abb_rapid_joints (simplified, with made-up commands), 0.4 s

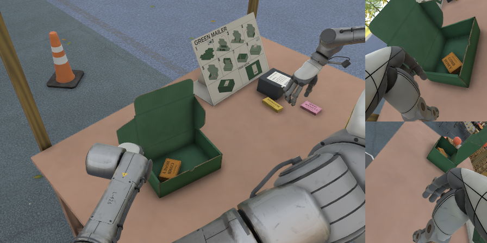R joints 11 85 -32 105 117 -53 -74, 446 -472 143, 1 0 -100, 21 98 0, 67, tips 12 9 134, 25 92 136, 7 93 135, -12 93 131. L joints 31 66 -52 120 61 -40 -1, 568 238 172, 10 -4 -99, -54 84 -9, 39, tips 12 -13 134, 16 -89 136, 7 -47 80, -11 -44 71. Torso joints 841. Base. Camera 24 559 938, 54 -51 -67, -69 -73 0
T_ROB_R: MoveAbsJ [10.5,84.8,-32.3,105.4,116.8,-52.9,-74.4], v10, fine, tool0;
T_ROB_R: g_MoveTo 67.0;
T_ROB_R: Set_thumb [11.8,9.3,134.2];
T_ROB_R: Set_index [25.1,92.3,135.8];
T_ROB_R: Set_middle [6.8,92.7,135.4];
T_ROB_R: Set_ring [-11.6,93.1,131.1];
T_ROB_L: MoveAbsJ [31.5,66.1,-51.9,119.6,61.0,-40.3,-1.0], v10, fine, tool0;
T_ROB_L: g_MoveTo 38.5;
T_ROB_L: Set_thumb [12.4,-12.9,134.0];
T_ROB_L: Set_index [16.4,-88.5,135.5];
T_ROB_L: Set_middle [7.1,-46.7,79.9];
T_ROB_L: Set_ring [-10.7,-43.8,71.4];
Set_torso [840.6];
Set_base [0.0,0.0,0.0];

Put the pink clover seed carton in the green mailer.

T_ROB_R: MoveAbsJ [12.4,81.5,-28.8,84.4,122.3,-72.1,-96.0], v300, fine, tool0;
T_ROB_R: g_MoveTo 66.5;
T_ROB_R: Set_thumb [11.7,10.0,134.0];
T_ROB_R: Set_index [25.1,91.9,135.7];
T_ROB_R: Set_middle [6.0,92.7,135.5];
T_ROB_R: Set_ring [-11.6,93.3,131.1];
T_ROB_L: MoveAbsJ [31.5,66.1,-51.9,119.6,61.0,-40.4,-1.0], v10, fine, tool0;
T_ROB_L: Set_thumb [12.6,-13.5,134.0];
T_ROB_L: Set_index [16.4,-88.0,135.5];
T_ROB_L: Set_middle [7.1,-46.8,80.0];
T_ROB_L: Set_ring [-10.7,-43.7,71.5];
